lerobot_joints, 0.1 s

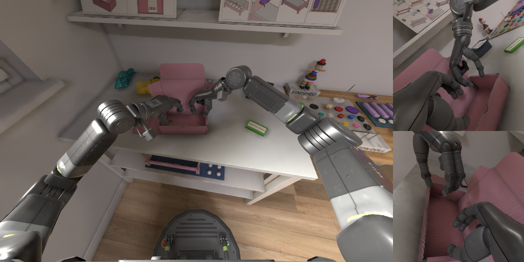R joints 77 27 -65 82 87 -63 -14, 557 -13 95, -7 14 -99, 44 89 10, 32, tips 15 23 124, 24 70 125, 7 70 126, -10 40 66, -21 39 60. L joints 42 38 -33 123 45 -60 11, 506 88 127, 36 -26 -90, -66 61 -44, 40, tips 15 -19 124, 24 -74 125, 6 -74 126, -10 -40 66, -21 -39 60. Torso joints 216. Base. Head 0 46. Camera 131 0 515, 61 0 -79, 0 -100 0
{"right_j1.pos": 76.8, "right_j2.pos": 26.6, "right_j3.pos": -64.6, "right_j4.pos": 82.3, "right_j5.pos": 86.9, "right_j6.pos": -63.1, "right_j7.pos": -14.4, "right_grip.pos": 33, "right_thumb_x.pos": 14.8, "right_thumb_y.pos": 23.2, "right_thumb_z.pos": 124.2, "right_index_x.pos": 23.9, "right_index_y.pos": 70.1, "right_index_z.pos": 125.2, "right_middle_x.pos": 6.6, "right_middle_y.pos": 70.2, "right_middle_z.pos": 125.7, "right_ring_x.pos": -9.8, "right_ring_y.pos": 40.3, "right_ring_z.pos": 65.9, "right_little_x.pos": -21.2, "right_little_y.pos": 38.8, "right_little_z.pos": 59.6, "left_j1.pos": 42.2, "left_j2.pos": 38.5, "left_j3.pos": -32.9, "left_j4.pos": 123.1, "left_j5.pos": 45.3, "left_j6.pos": -60.1, "left_j7.pos": 11.2, "left_grip.pos": 41, "left_thumb_x.pos": 15.1, "left_thumb_y.pos": -19.3, "left_thumb_z.pos": 124.3, "left_index_x.pos": 24.0, "left_index_y.pos": -74.0, "left_index_z.pos": 125.4, "left_middle_x.pos": 6.4, "left_middle_y.pos": -74.1, "left_middle_z.pos": 125.8, "left_ring_x.pos": -9.6, "left_ring_y.pos": -40.3, "left_ring_z.pos": 65.9, "left_little_x.pos": -21.2, "left_little_y.pos": -38.9, "left_little_z.pos": 59.5, "t1.pos": 216.3, "forward.pos": 0.0, "left.pos": 0.0, "turn_left.pos": 0.0, "pan.pos": 0.0, "tilt.pos": 45.7}

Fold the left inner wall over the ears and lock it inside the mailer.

{"right_j1.pos": 78.4, "right_j2.pos": 25.0, "right_j3.pos": -67.1, "right_j4.pos": 84.1, "right_j5.pos": 79.8, "right_j6.pos": -63.2, "right_j7.pos": 1.3, "right_grip.pos": 33, "right_thumb_x.pos": 15.0, "right_thumb_y.pos": 23.8, "right_thumb_z.pos": 124.2, "right_index_x.pos": 23.8, "right_index_y.pos": 70.1, "right_index_z.pos": 125.2, "right_middle_x.pos": 6.6, "right_middle_y.pos": 70.2, "right_middle_z.pos": 125.7, "right_ring_x.pos": -9.8, "right_ring_y.pos": 40.5, "right_ring_z.pos": 66.1, "right_little_x.pos": -21.1, "right_little_y.pos": 39.5, "right_little_z.pos": 58.8, "left_j1.pos": 42.4, "left_j2.pos": 44.7, "left_j3.pos": -30.8, "left_j4.pos": 117.3, "left_j5.pos": 62.0, "left_j6.pos": -52.4, "left_j7.pos": -1.8, "left_grip.pos": 41, "left_thumb_x.pos": 15.2, "left_thumb_y.pos": -19.1, "left_thumb_z.pos": 124.3, "left_index_x.pos": 24.0, "left_index_y.pos": -74.1, "left_index_z.pos": 125.3, "left_middle_x.pos": 6.3, "left_middle_y.pos": -73.3, "left_middle_z.pos": 126.4, "left_ring_x.pos": -9.7, "left_ring_y.pos": -40.5, "left_ring_z.pos": 66.3, "left_little_x.pos": -21.0, "left_little_y.pos": -38.9, "left_little_z.pos": 59.6, "t1.pos": 216.2, "forward.pos": 0.0, "left.pos": 0.0, "turn_left.pos": 0.0, "pan.pos": 0.0, "tilt.pos": 45.7}
